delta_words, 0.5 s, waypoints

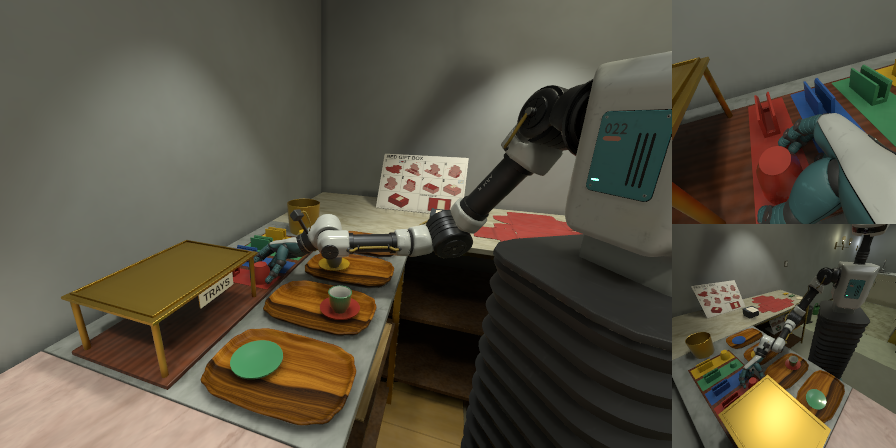R -200 412 776, -56 68 -47, -65 0 76, 69, tips 15 5 125, 24 88 126, 7 89 125, -10 41 64, -22 40 58. Base. Camera 445, 1 32 95, 100 -2 0

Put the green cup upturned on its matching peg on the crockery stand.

R right 2 up 19 near 1 ccw 1 open 6t500497500i500504500m499503500r500499502l501499502 B500500500
